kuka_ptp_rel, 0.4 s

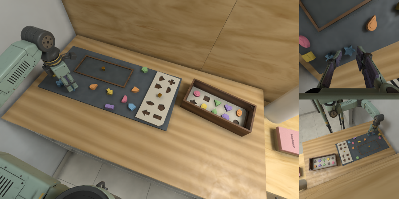R joints -92 96 83 93 84 96 25, 604 383 56, 0 0 -100, -45 -89 0, 42. Torso joints 618. Base. Camera 321 -78 660, 48 12 -87, 33 -94 5

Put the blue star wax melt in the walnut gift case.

PTP_REL {A1 -0.15, A2 -0.93, A3 1.08, A4 0.60, A5 0.95, A6 -1.06, A7 -0.24}
